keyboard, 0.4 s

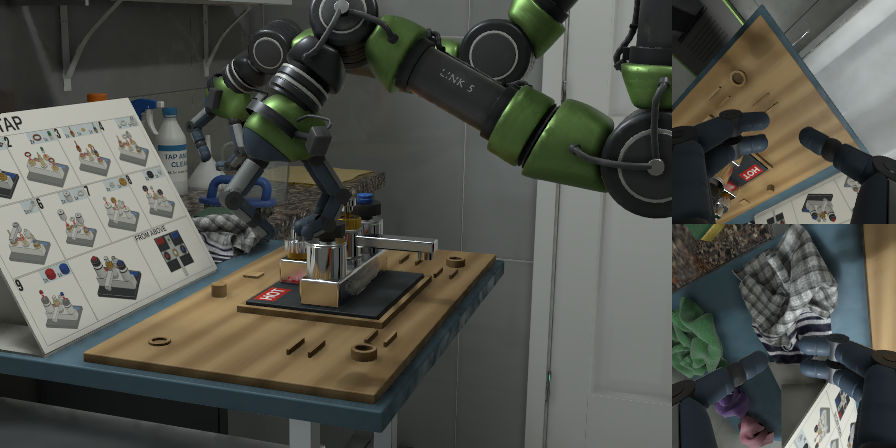R -201 232 1558, -24 97 9, 79 25 -56, 26, tips 0 -23 129, 12 21 130, -12 21 130. L -52 226 988, 0 100 0, -91 0 -41, 26, tips 0 22 129, 12 -21 131, -12 -21 130. Base. Camera 379, 0 21 98, 100 0 0

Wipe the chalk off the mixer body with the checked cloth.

R> f9 L> f10
